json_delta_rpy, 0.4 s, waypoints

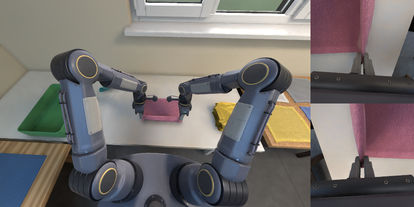R 410 -142 56, -26 -1 -97, 97 1 -26, 7. L 406 111 57, -26 0 -97, -97 -1 26, 5. Base. Head 3 55. Camera 45 4 728, 57 3 -82, 5 -100 0

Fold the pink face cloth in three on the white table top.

{"right": {"position": {"x": 18.3, "y": 0.1, "z": -4.4}, "rotation": {"roll": 0.0, "pitch": 9.0, "yaw": 0.0}, "grip": 0.05}, "left": {"position": {"x": 19.0, "y": -0.1, "z": -4.9}, "rotation": {"roll": -0.2, "pitch": 8.9, "yaw": 0.0}, "grip": 0.00}, "base": {"forward": 0.0, "left": -0.1, "turn_left": 0.0}}
